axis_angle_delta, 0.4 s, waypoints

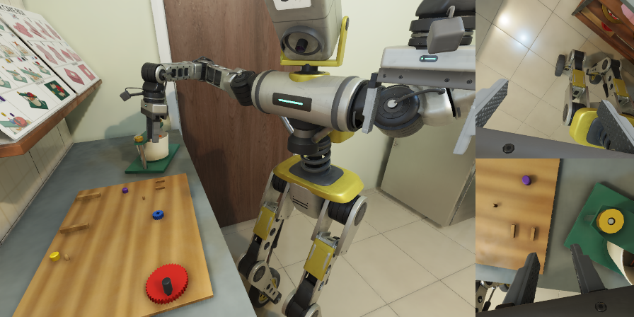R 323 -408 156, 21 -2 -98, -6 -100 0, 39. L 195 281 309, 0 0 -100, 0 -100 0, 110. Base. Camera 613 359 441, -59 -67 -44, -74 67 -3

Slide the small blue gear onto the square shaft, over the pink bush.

right position: 6.0 12.4 -4.5; rotation: 0.08 0.29 -0.95 21.5
left position: 0.0 0.0 0.0
